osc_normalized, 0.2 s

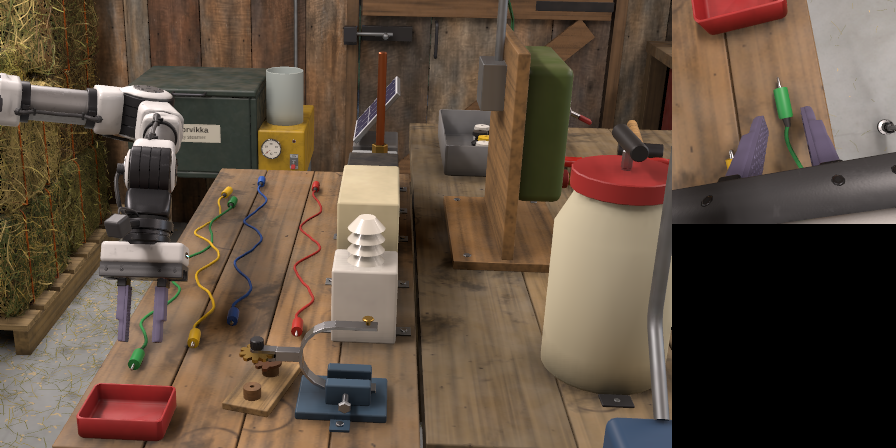R 644 -315 33, -1 -50 -86, -100 2 0, 34. Camera 917 -1412 605, -1 94 -35, 100 2 1

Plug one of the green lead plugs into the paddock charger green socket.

[-0.001, -0.006, -0.026, 0.003, -0.006, -0.007, 0.37]
